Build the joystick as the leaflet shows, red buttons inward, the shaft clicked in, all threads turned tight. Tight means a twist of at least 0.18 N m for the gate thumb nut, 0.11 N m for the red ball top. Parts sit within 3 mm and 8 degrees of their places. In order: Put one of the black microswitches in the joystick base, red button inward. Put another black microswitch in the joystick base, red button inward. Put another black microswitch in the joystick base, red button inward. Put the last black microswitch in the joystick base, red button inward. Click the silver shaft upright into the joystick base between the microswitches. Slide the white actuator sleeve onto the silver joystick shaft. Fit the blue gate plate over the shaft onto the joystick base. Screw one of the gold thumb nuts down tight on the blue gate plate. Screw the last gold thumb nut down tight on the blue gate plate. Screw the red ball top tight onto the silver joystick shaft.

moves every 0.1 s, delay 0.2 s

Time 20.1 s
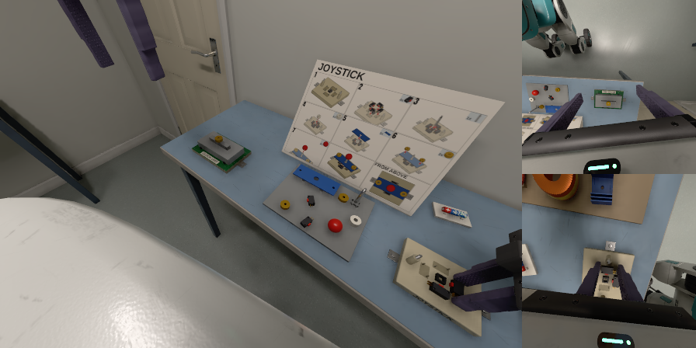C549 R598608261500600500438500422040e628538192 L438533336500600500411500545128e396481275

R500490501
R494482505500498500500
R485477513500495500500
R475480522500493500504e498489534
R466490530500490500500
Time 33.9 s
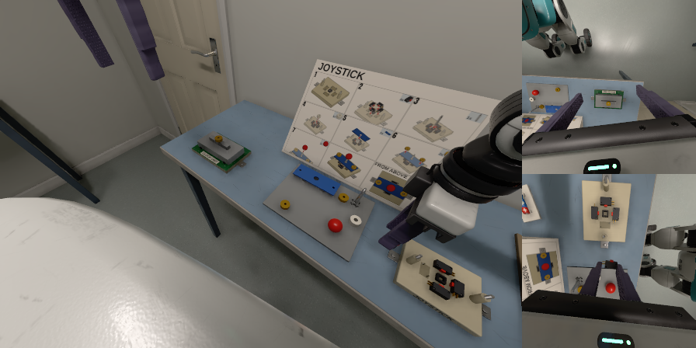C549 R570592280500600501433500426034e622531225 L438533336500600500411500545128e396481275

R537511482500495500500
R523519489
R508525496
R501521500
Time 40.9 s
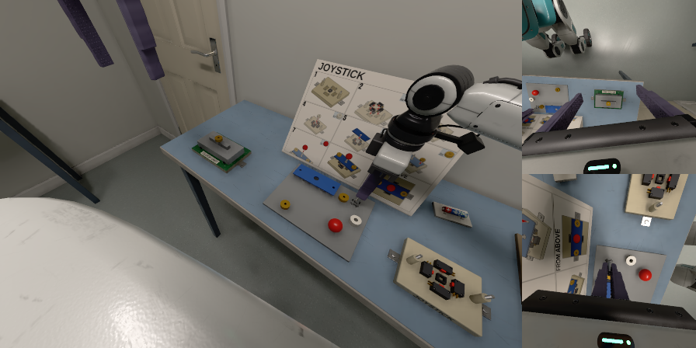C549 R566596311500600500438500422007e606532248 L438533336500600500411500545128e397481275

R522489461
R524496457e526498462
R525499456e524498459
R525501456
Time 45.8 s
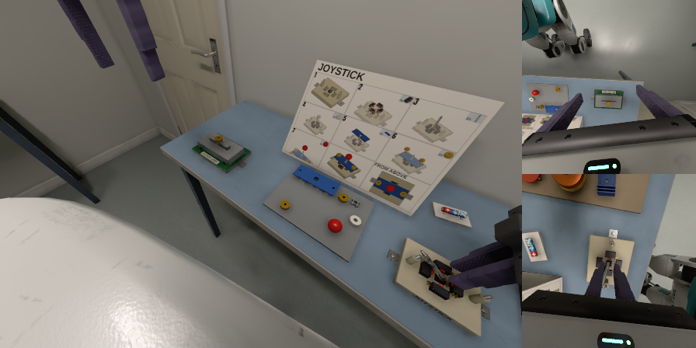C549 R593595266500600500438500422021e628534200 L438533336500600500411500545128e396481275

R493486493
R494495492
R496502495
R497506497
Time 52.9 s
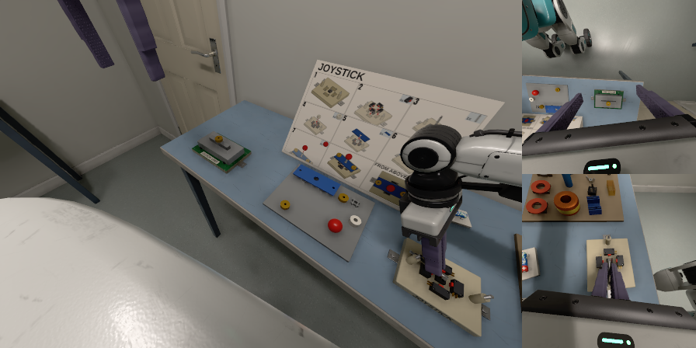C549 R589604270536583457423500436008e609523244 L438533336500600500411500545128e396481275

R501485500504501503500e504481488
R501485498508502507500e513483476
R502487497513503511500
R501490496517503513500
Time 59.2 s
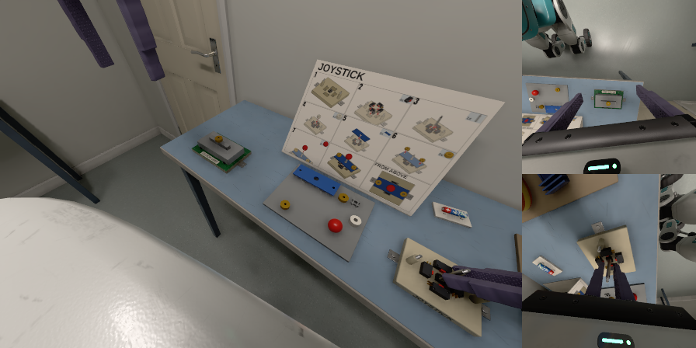C549 R592600266485593534409500458022e626534175 L438533336500600500411500545128e396481275

R500500501481500492500
R500501500485500494500
R500500500491500496500
R500500499495500498500
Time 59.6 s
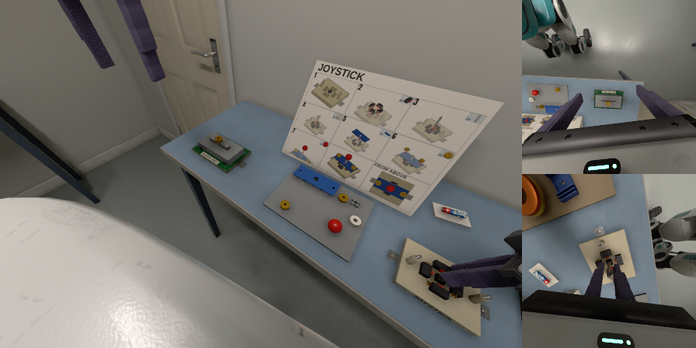C549 R592600267497600506409500458022e628527197 L438533336500600500411500545128e396481275

hold
hold
hold
hold
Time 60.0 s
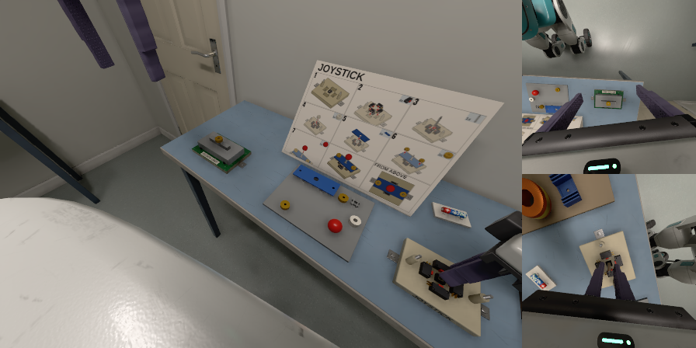C549 R592600266500600499409500458022e627526201 L438533336500600500411500545128e396481275

hold
R499500501501500500478
hold
R500500500
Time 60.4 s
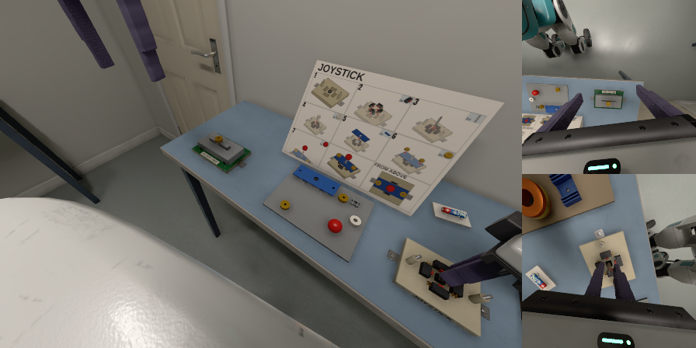C549 R592601266500600500409500458022e627526201 L438533336500600500411500545128e396481275

hold
hold
hold
R500501500
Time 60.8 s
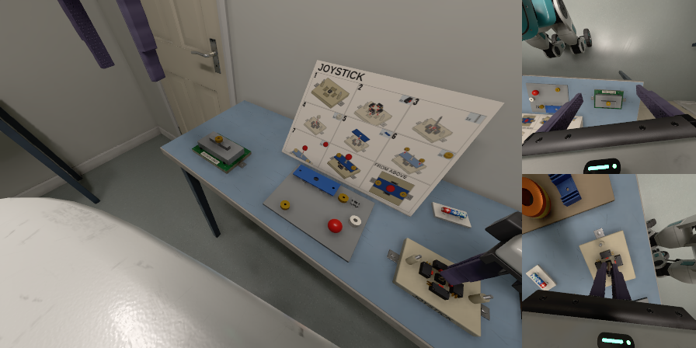C549 R592601267500600500409500458008e627526200 L438533336500600500411500545128e396481275

R500504500
R500507500
R500510500
R500513500
R500512499
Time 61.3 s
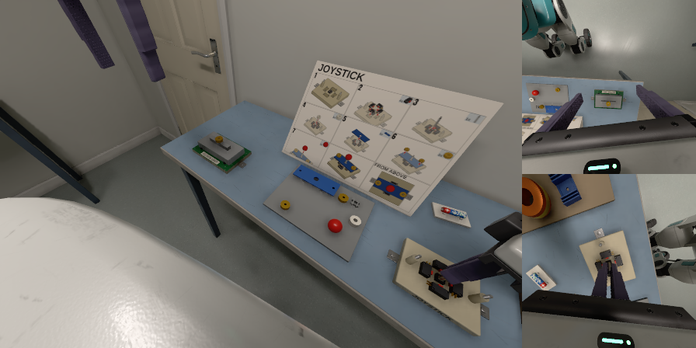C549 R592601267500600501409500458008e628526201 L438533336500600500411500545128e397481275

hold
hold
R500505499499500500500
R500503499
R500500499
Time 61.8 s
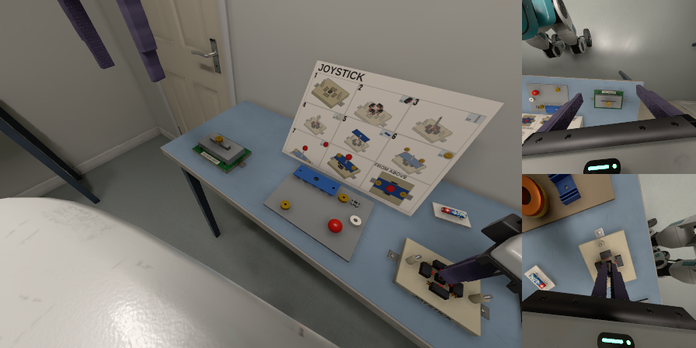C549 R592602267500600501409500458008e628527201 L438533336500600500411500545128e396481275

R500498499
hold
hold
hold
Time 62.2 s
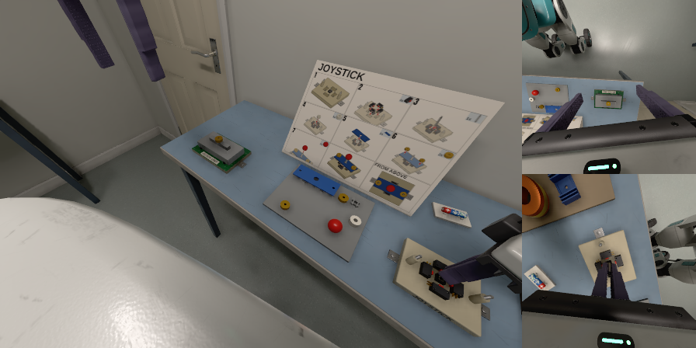C549 R592602267500600501409500458008e627527200 L438533335500600500411500545128e396481275

R500498499499500500514
hold
hold
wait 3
R500496500
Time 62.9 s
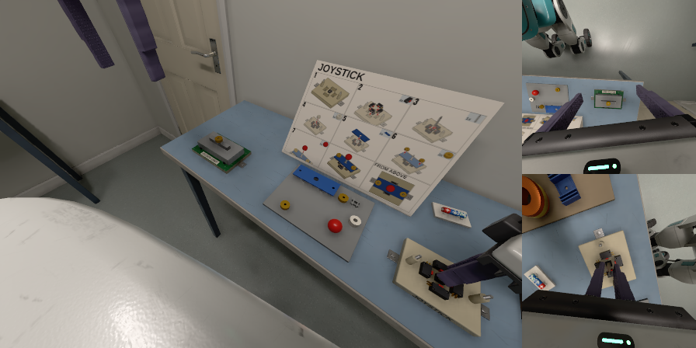C549 R592601266500600500409500458022e628526201 L438533336500600500411500545128e396481275

R500490500
R500478500e498489499
R500465500
R494463507500497499516
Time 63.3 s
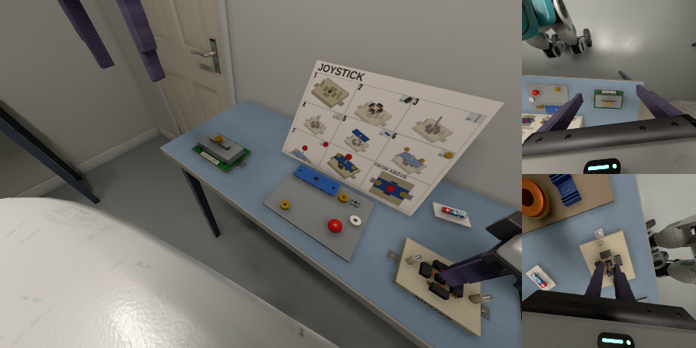C549 R592598266500600500409500458022e627524200 L438533336500600500411500545128e396481275

R482473518500493500500
R472485529499489500500
R466495534499486500500e486486547
R464499536500486500500e482489548
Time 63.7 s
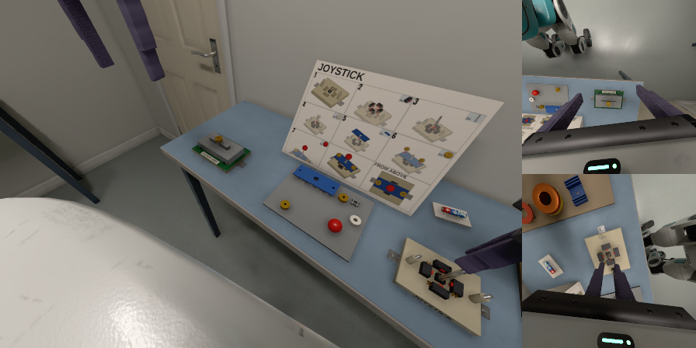C549 R587584272500600500412500452022e624518210 L438533336500600500411500545128e396481275

R463500537501486500500e480493546
R463500537501486501500e477496545
R464500537501486501500e475498542
R470510530501488500500e478504535
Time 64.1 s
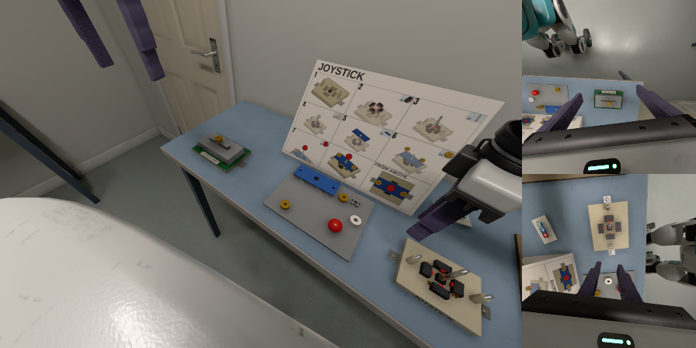C549 R571584287501600499425500434038e615514231 L438533336500600500411500545128e396481275

R480525520501492500500e486511524
R490534511501496500500e494515514
R497534504e499515507
R500527500
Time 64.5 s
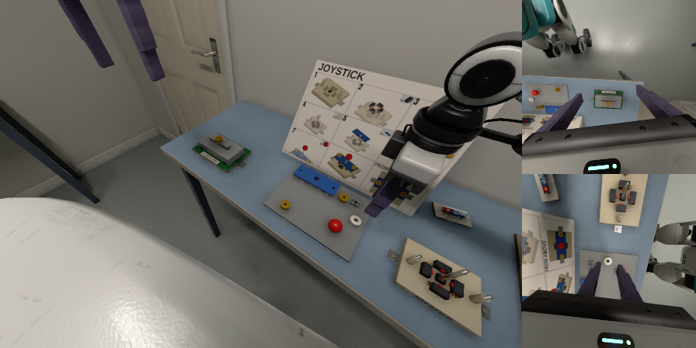C549 R560591299501600499436500423038e608518243 L438533336500600500411500545128e397481275

R500517499
R500509500
hold
R500501500
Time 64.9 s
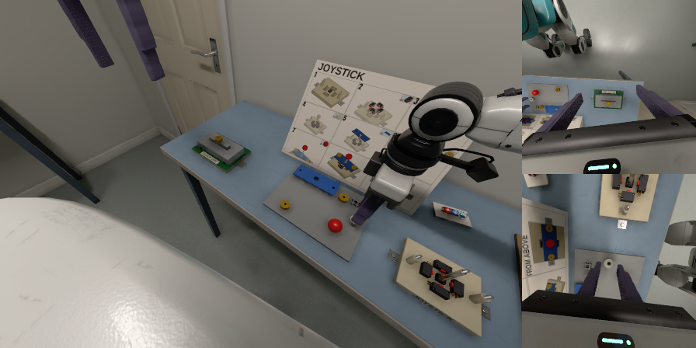C549 R559601299501600500436500423038e608522244 L438533336500600500411500545128e396481275

hold
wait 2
R501504500
R501509500
R501513500
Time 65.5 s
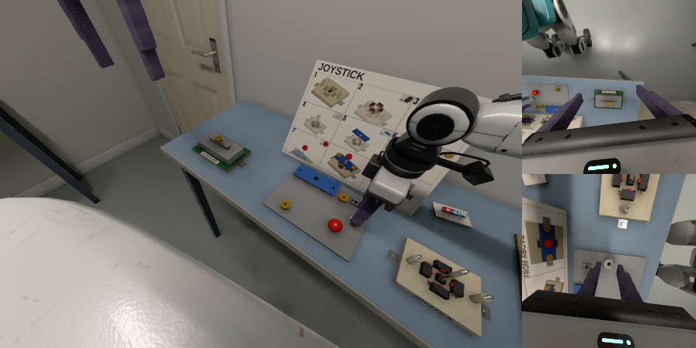C549 R559601299500600500436500423038e608522244 L438533336500600500411500545128e396481275

R500515500
R500513500
R500508499
R500503500
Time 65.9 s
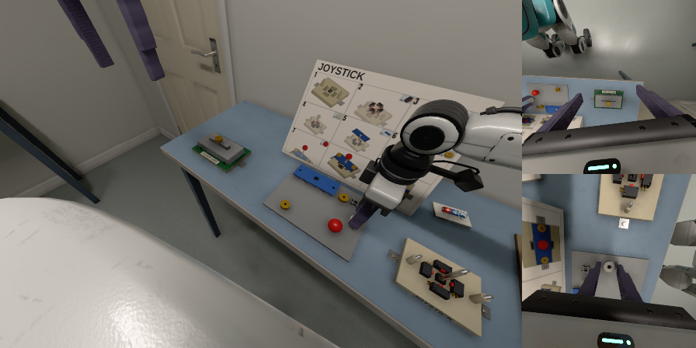C549 R559607299500600500436500423038e608525245 L438533336500600500411500545128e396481275

hold
R500500500500500500474
hold
hold
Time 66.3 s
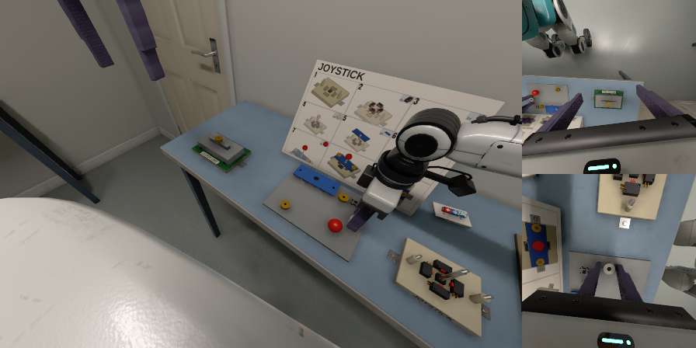C549 R559609299501600500436500423038e608526245 L438533336500600500411500545128e396481275

hold
hold
hold
R500493500
R500483500
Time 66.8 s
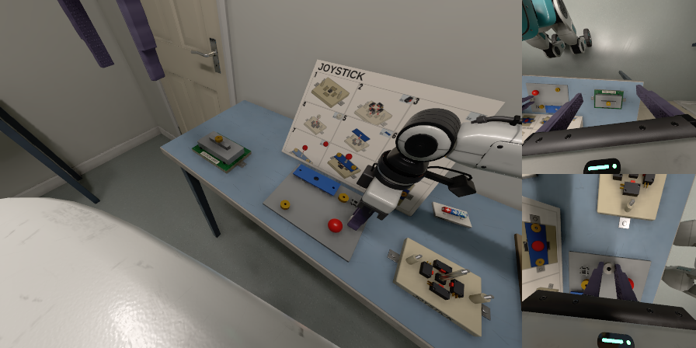C549 R559609299501600500436500423026e609526245 L438533336500600500411500545128e396481275

R500470500e500485496
R501459499e500480494
R507454493e504477487
R515458485e509480480
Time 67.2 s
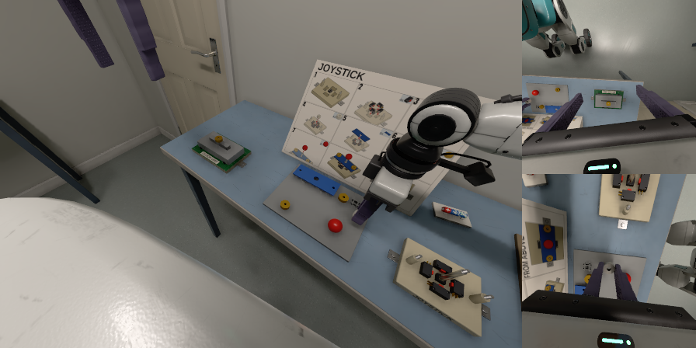C549 R559596299500600500436501423026e609520243 L438533336500600500411500545128e396481275

R525472475e518489469
R532486467e523497461
R536495464e524504457
R537499463e523507453
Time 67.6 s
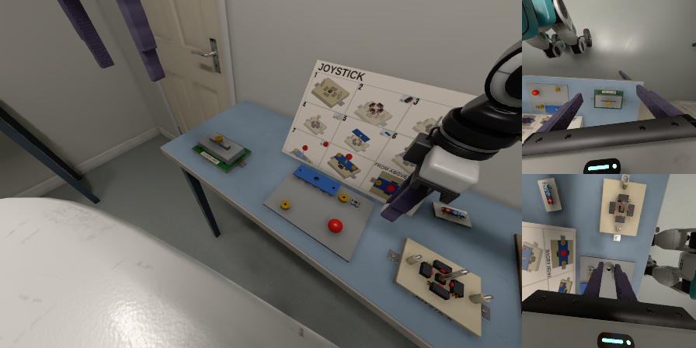C549 R569583289500600501436501423026e616514230 L438533336500600500411500545128e396481275

R536501464e519508453
R534502465e515510455
R529505471e510510463
R522508478
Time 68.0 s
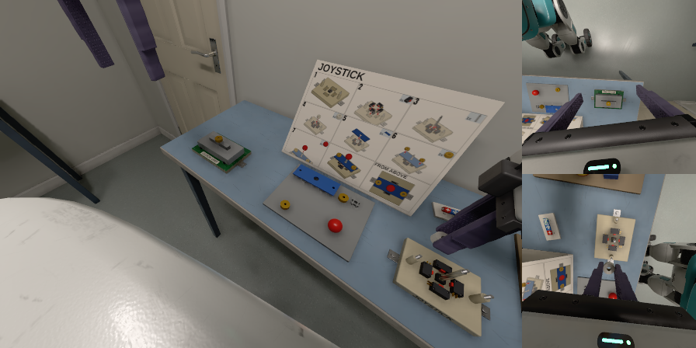C549 R585583273500600501436501423026e625518209 L438533336500600500411500545128e396481275

R513509486
R506509494
R502505498
R501502500
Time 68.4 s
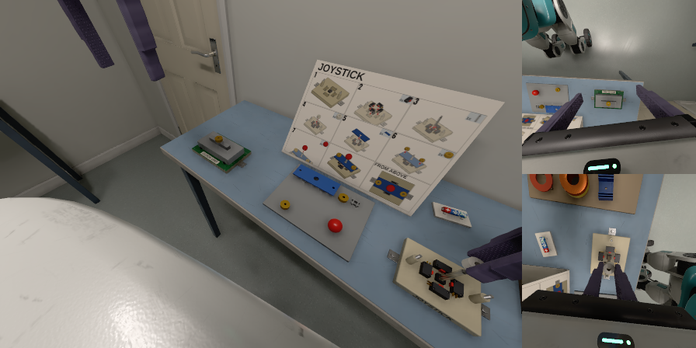C549 R592587267500600500436500423026e627522200 L438533336500600500411500545128e396481275

hold
hold
hold
R500504500
R500508499
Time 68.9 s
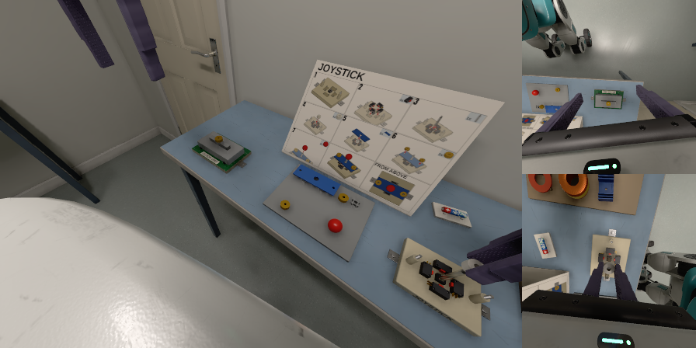C549 R592588266501600500436500423026e627522200 L438533336500600500411500545128e396481275

R500511499
R500513500
R500519500
R500525500
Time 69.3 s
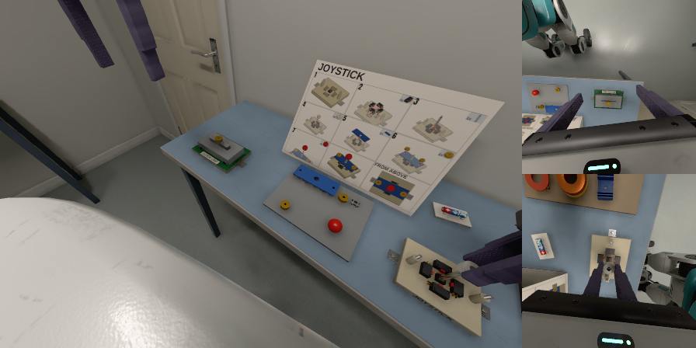C549 R592591266501600500436500423026e627524200 L438533336500600500411500545128e396481275

R500525500
R500522500500499501500
R500515500
R500509501
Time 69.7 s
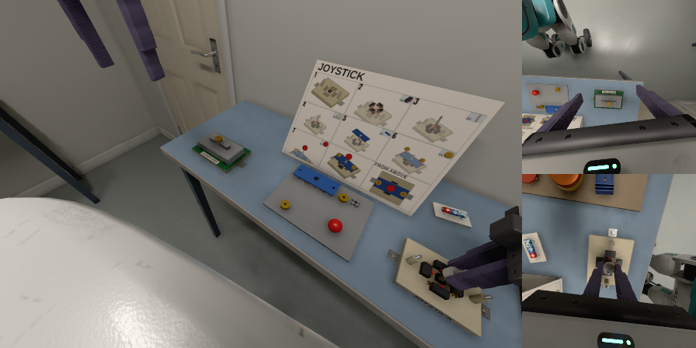C549 R592601266500600500436500423026e628528201 L438533336500600500411500545128e396481275

hold
R500501500
hold
hold
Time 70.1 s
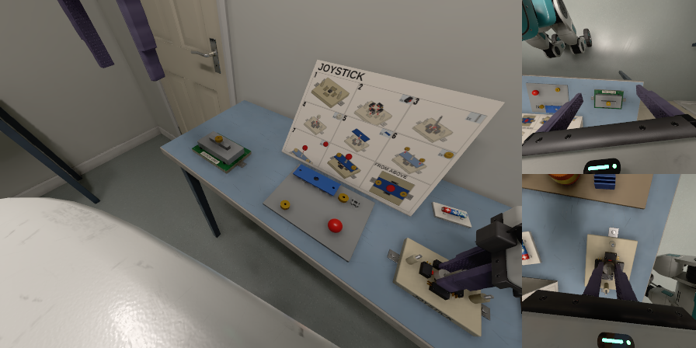C549 R592605266500600500437500422026e628529201 L438533336500600500411500545128e396481275

R500500500500500500510
R500500500500500500508
hold
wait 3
R500496500
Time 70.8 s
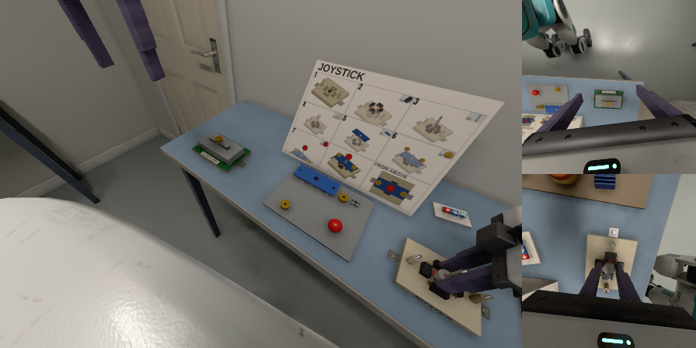C549 R592605266500600500437500422034e628529201 L438533336500600500411500545128e396481275

R500490500e499493500
R500478500
R500465500
R500456500
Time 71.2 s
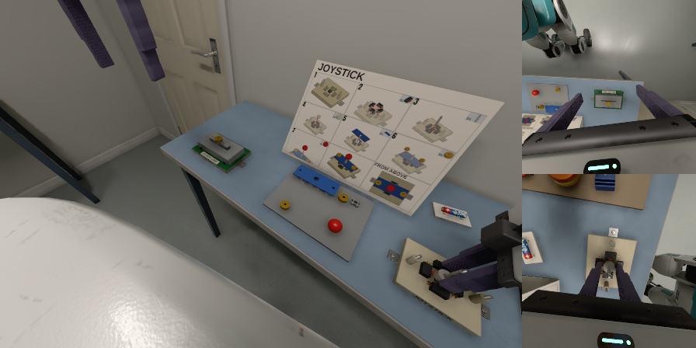C549 R592600266500600500437500422034e628526200 L438533336500600500411500545128e396481275

R500451501
R494456508500500500523e494480512
R484467520e491478527
R476480532
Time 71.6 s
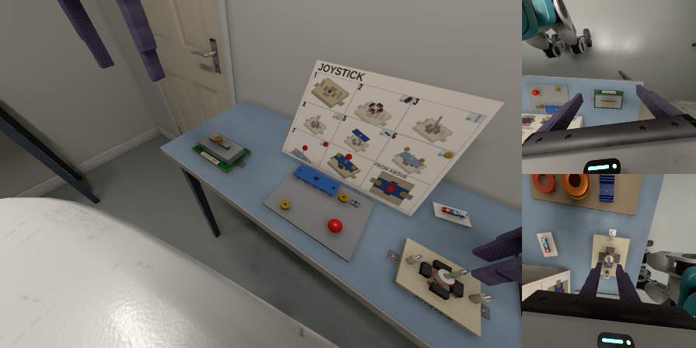C549 R591580268500600500437500422034e626519201 L438533336500600500411500545128e396481275

R472492538
R470499540
R469501541500499500500
R469501542e475491545
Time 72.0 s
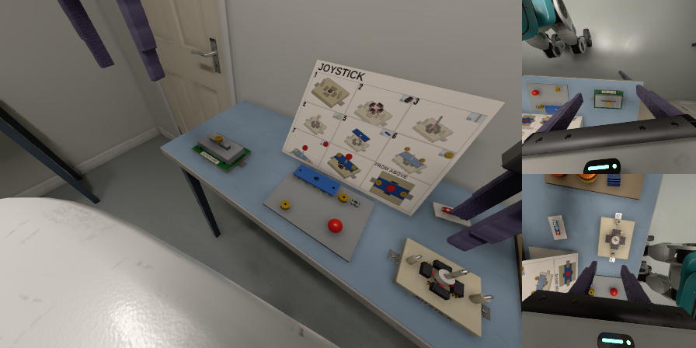C549 R579575283500600500437500422057e620513220 L438533336500600500411500545128e396481275

R469501541
R469500541
R469500541
R470500541
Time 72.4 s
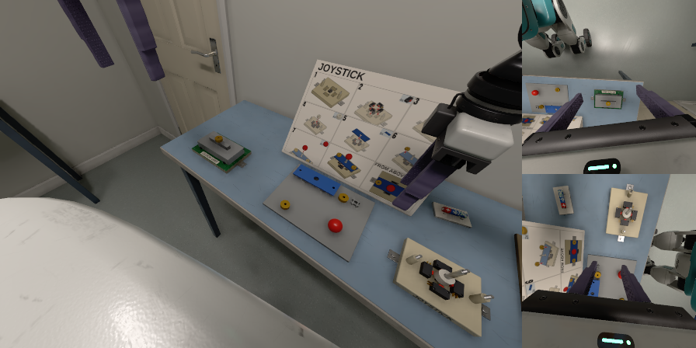C549 R566575301500600499437499422057e608511240 L438533336500600500411500545128e396481275

R470500541e462499534
R470500541501499500500
R469500542
R471507539
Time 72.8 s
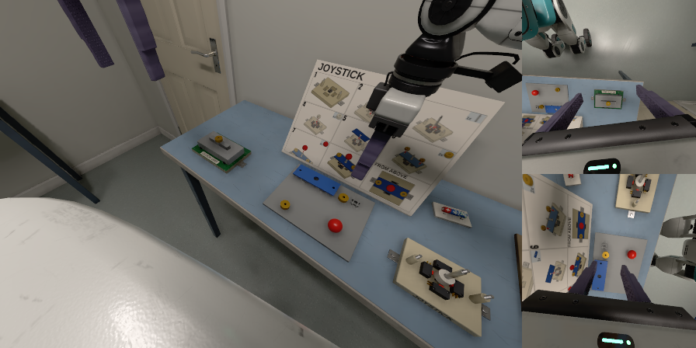C549 R552575319500600499438499422057e591511255 L438533336500600500411500545128e396481275

R476517534
R484530524
R494541512e492519508
R500543504e503517503
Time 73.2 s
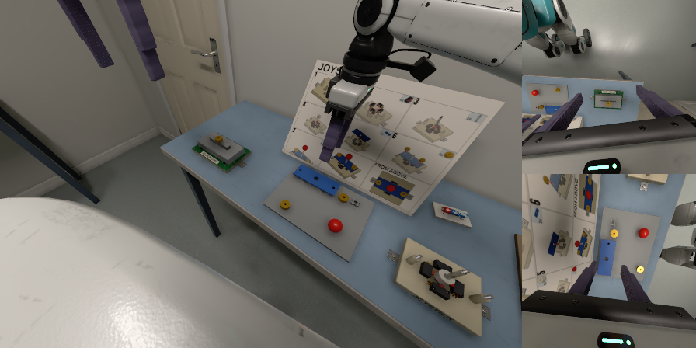C549 R541582333500600499438499421057e573518266 L438533336500600500411500545128e397481275

R502537501
R501527500
R500517500
R500509500
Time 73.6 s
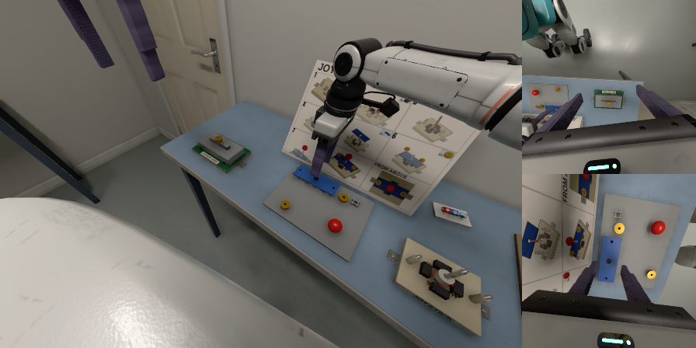C549 R541598334500600499438500421057e574526267 L438533336500600500411500545128e396481275

hold
hold
hold
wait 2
R501505500
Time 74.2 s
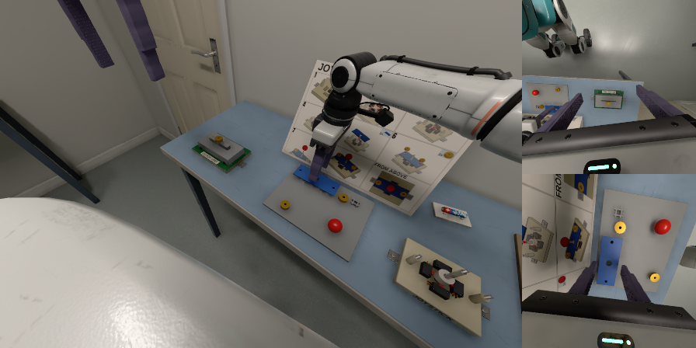C549 R541600334500600500438500421057e574527267 L438533336500600500411500545128e396481275

R501511500
R501516500
R501518500
R501515500
R500509500
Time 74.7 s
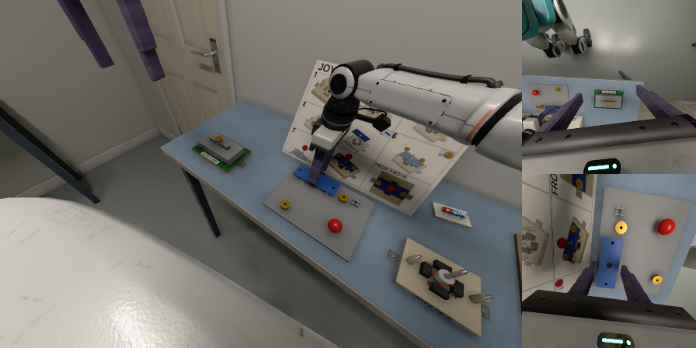C549 R541605334500600500438500421057e575530267 L438533336500600500411500545128e396481275

R500504500
hold
hold
R500500500500500500480
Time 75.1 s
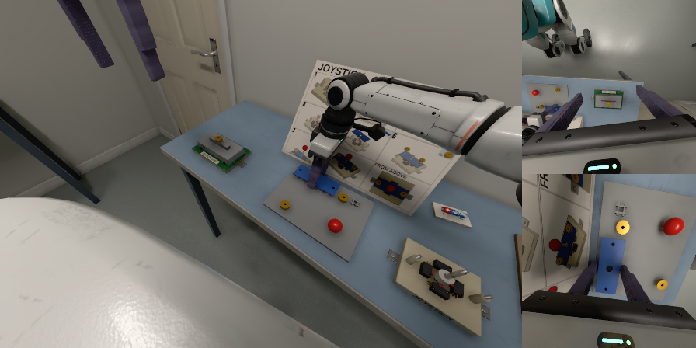C549 R541609334500600500438500421057e575532268 L438533336500600500411500545128e396481275

hold
hold
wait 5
R500492500
R500482500
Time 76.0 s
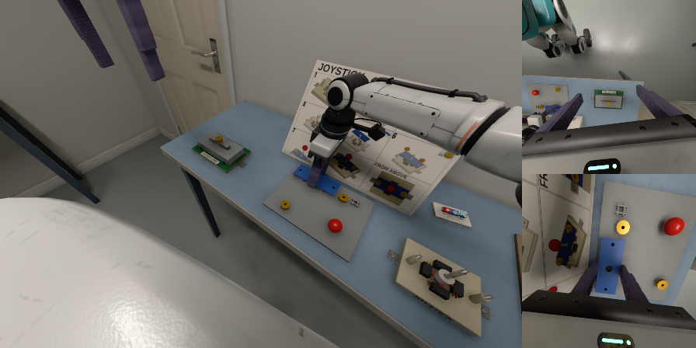C549 R541609334500600500438500421051e575532268 L438533336500600500411500545128e396481275

R500468499e500481498
R501458497e501474496
R508456489
R516461478
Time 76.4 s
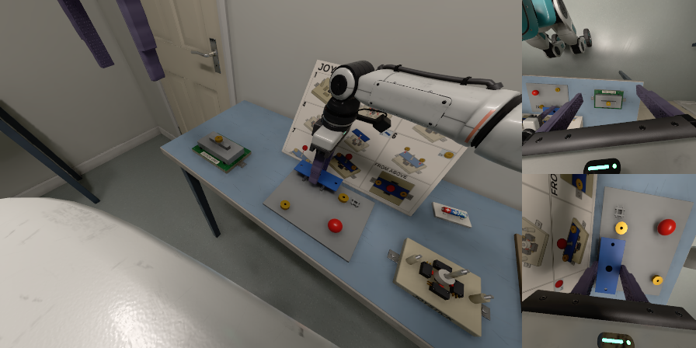C549 R541599334500600500438500421051e575524266 L438533336500600500411500545128e396481275

R525475468
R530490461e545487471
R532498457e545491467
R533500456e542495465
